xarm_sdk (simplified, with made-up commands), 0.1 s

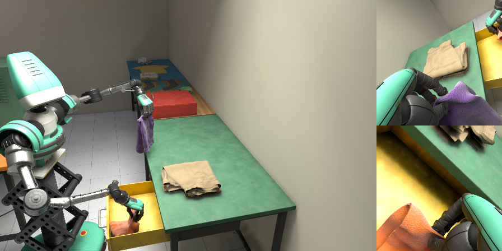R 554 -193 752, -5 -2 -100, 91 40 -6, 5, tips 16 30 125, 21 51 126, 5 51 128, -13 48 122, -27 49 109. L 522 342 1082, 6 -6 -100, -68 73 -8, 0, tips 22 -46 121, 30 -59 126, 5 -52 124, -12 -50 122, -27 -52 109. Base. Camera 875 -1353 1841, -4 90 -43, 100 5 1
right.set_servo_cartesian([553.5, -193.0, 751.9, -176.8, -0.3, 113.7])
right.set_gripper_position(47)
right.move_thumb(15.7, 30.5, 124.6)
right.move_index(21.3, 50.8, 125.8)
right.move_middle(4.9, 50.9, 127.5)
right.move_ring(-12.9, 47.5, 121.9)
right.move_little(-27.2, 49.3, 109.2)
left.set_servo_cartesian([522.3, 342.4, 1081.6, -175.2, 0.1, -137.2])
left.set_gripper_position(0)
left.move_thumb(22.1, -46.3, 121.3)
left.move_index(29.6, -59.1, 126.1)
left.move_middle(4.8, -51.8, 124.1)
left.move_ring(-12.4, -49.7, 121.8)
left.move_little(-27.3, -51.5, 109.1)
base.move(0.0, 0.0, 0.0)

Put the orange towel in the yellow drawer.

right.set_servo_cartesian([567.4, -188.7, 738.0, -178.5, -0.1, 111.6])
right.set_gripper_position(1)
right.move_thumb(19.9, 69.6, 106.5)
right.move_index(18.4, 27.3, 114.2)
right.move_middle(4.7, 36.9, 119.4)
right.move_ring(-12.6, 47.4, 121.2)
right.move_little(-27.3, 49.8, 109.1)
left.set_servo_cartesian([522.1, 342.4, 1081.8, -175.2, 0.1, -137.2])
left.move_thumb(19.8, -71.8, 107.0)
left.move_index(20.1, -37.8, 116.9)
left.move_middle(5.0, -45.4, 120.7)
left.move_ring(-12.4, -49.6, 121.8)
base.move(0.0, 0.2, 0.0)
